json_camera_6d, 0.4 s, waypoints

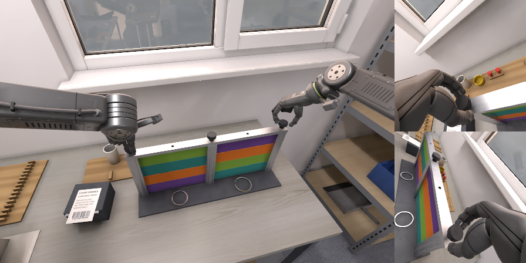R 292 -33 642, 1 75 66, -85 -34 40, 32, tips 12 17 104, 20 61 105, 5 62 105, -8 33 51, -19 34 47. L -196 45 556, 1 75 66, 58 53 -62, 32, tips 14 -17 105, 20 -61 105, 6 -61 105, -8 -34 52, -18 -33 47. Base. Head -1 41. Camera 665, 0 -75 -66
{"right": {"position": [0.292, -0.033, 0.642], "rotation": [-0.530, 0.561, -0.636, -0.848, -0.341, 0.405], "gripper": 0.032, "thumb": [0.012, 0.017, 0.104], "index": [0.020, 0.061, 0.105], "middle": [0.005, 0.062, 0.105], "ring": [-0.008, 0.033, 0.051], "little": [-0.019, 0.034, 0.047]}, "left": {"position": [-0.196, 0.045, 0.556], "rotation": [0.814, -0.390, 0.430, 0.581, 0.531, -0.617], "gripper": 0.032, "thumb": [0.014, -0.017, 0.105], "index": [0.020, -0.061, 0.105], "middle": [0.006, -0.061, 0.105], "ring": [-0.008, -0.034, 0.052], "little": [-0.018, -0.033, 0.047]}, "base": [0.000, 0.000, 0.000], "head": [-0.017, 0.722]}

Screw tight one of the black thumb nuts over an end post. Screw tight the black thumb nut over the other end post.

{"right": {"position": [0.290, -0.032, 0.642], "rotation": [-0.291, 0.635, -0.715, -0.957, -0.196, 0.215], "gripper": 0.032, "thumb": [0.013, 0.017, 0.104], "index": [0.020, 0.062, 0.105], "middle": [0.005, 0.062, 0.105], "ring": [-0.008, 0.034, 0.055], "little": [-0.018, 0.033, 0.049]}, "left": {"position": [-0.197, 0.043, 0.554], "rotation": [0.630, -0.514, 0.582, 0.776, 0.423, -0.467], "gripper": 0.031, "thumb": [0.013, -0.017, 0.105], "index": [0.020, -0.061, 0.105], "middle": [0.006, -0.062, 0.105], "ring": [-0.008, -0.034, 0.054], "little": [-0.017, -0.032, 0.049]}, "base": [0.000, 0.000, -0.001], "head": [-0.021, 0.722]}
